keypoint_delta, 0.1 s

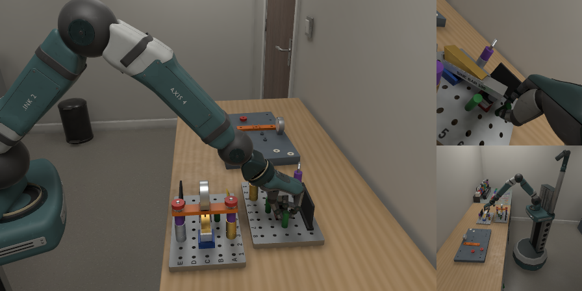R 154 539 664, 6 100 1, 100 -6 7, 2, tips 15 34 124, 16 60 125, 7 44 63. Base. Camera 596, -1 46 89, 100 2 0

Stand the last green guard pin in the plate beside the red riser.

R500501500505500500496500500t501507498i501492497m500500500 B500500500
